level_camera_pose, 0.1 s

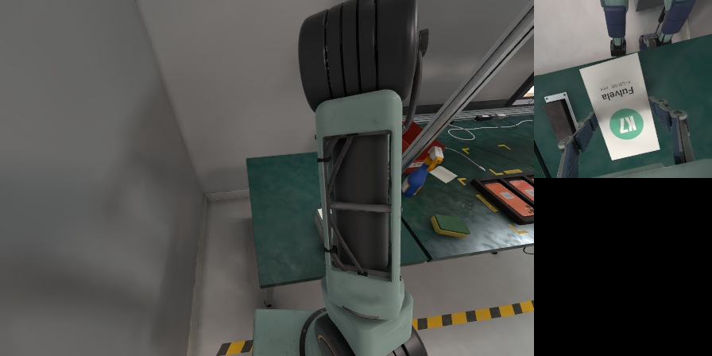R 256 614 349, 1 100 -1, -98 1 -18, 101. Base. Camera 692, 0 72 70, 100 0 0
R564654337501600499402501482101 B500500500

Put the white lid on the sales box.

R563655338500600499402500482099
